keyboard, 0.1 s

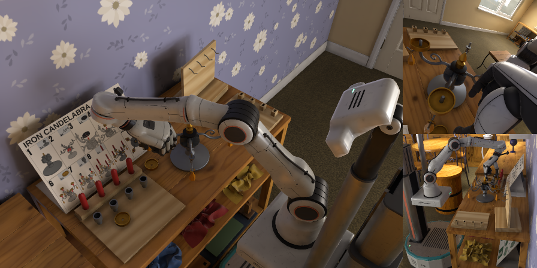R -142 1008 908, 2 98 18, 100 -2 1, 49, tips 22 18 177, 21 114 178, 9 62 105, -14 58 94, -31 55 85. Base. Camera 1154, 1 72 69, 100 -1 0

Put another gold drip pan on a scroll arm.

> a10 f22 w4 i1 e2 x2 index 0 3 0 middle 0 -1 1 ring 0 -1 1 little 0 0 1
